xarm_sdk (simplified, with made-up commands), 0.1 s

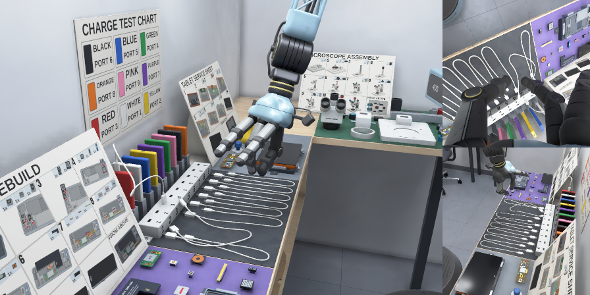R 621 108 165, 25 30 -92, 54 75 39, 19, tips 0 -22 176, 30 123 159, 0 20 178, -30 125 157. Base. Camera 640 1054 574, 7 -93 -36, -100 -8 1
arm.set_servo_cartesian([620.9, 108.0, 164.9, 157.3, 1.4, 143.4])
arm.set_gripper_position(104)
arm.move_thumb(0.0, -22.0, 175.9)
arm.move_index(30.3, 123.1, 158.5)
arm.move_middle(0.0, 19.8, 178.3)
arm.move_ring(-30.3, 124.9, 156.6)
base.move(0.0, 0.0, 0.0)

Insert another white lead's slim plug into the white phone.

arm.set_servo_cartesian([624.9, 107.2, 161.1, 158.4, 1.2, 139.0])
arm.move_thumb(0.0, -21.9, 175.9)
arm.move_index(30.3, 125.1, 156.5)
arm.move_middle(0.0, 19.9, 178.2)
arm.move_ring(-30.3, 125.4, 156.8)
